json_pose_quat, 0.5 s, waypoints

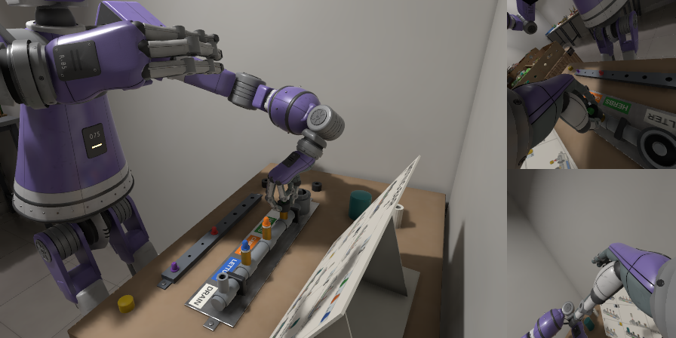R 416 -106 1315, 4 97 -24, 95 4 30, 96, tips 15 -12 123, 21 106 124, 4 106 125, -13 107 122. L 419 212 937, 1 -1 -100, 60 80 -1, 23, tips 16 -27 124, 25 -65 125, 5 -65 125, -10 -43 56. Base. Camera 712 -427 1356, -46 78 -42, 87 49 -4
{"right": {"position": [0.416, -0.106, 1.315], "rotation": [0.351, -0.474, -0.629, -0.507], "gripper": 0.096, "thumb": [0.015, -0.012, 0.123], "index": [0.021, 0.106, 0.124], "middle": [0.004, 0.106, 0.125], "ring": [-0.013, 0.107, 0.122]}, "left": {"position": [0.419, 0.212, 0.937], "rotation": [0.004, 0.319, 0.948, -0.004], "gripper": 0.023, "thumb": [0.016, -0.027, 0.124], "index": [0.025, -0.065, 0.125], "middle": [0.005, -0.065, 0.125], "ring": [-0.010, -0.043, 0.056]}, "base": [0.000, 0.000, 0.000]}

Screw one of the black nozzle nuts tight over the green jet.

{"right": {"position": [0.416, -0.106, 1.316]}, "left": {"position": [0.419, 0.213, 0.938], "rotation": [-0.001, 0.519, 0.855, -0.001], "gripper": 0.010, "index": [0.024, -0.065, 0.126], "middle": [0.005, -0.065, 0.126]}}
